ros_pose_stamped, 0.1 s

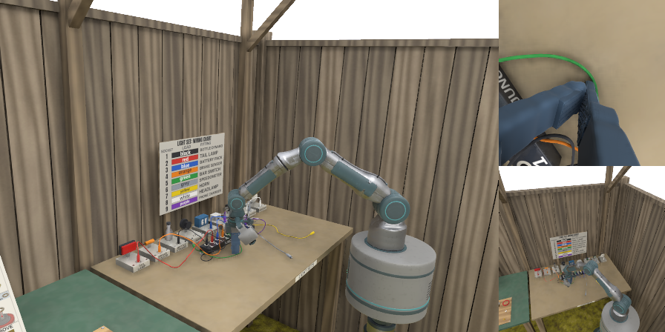R 616 276 853, 4 -11 -99, -66 74 -11, 0. Base. Camera -178 1619 1619, 47 -85 -23, -87 -49 5
pose: {position: {x: 0.6164, y: 0.2756, z: 0.8530}, orientation: {x: 0.355, y: -0.933, z: 0.058, w: 0.001}}
gripper: {position: 0.0000}
base: {forward: 0.0000, left: 0.0000, turn_left: 0.000}

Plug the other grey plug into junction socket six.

pose: {position: {x: 0.5986, y: 0.2950, z: 0.8515}, orientation: {x: 0.355, y: -0.933, z: 0.058, w: 0.001}}
base: {forward: -0.0001, left: 0.0000, turn_left: 0.000}
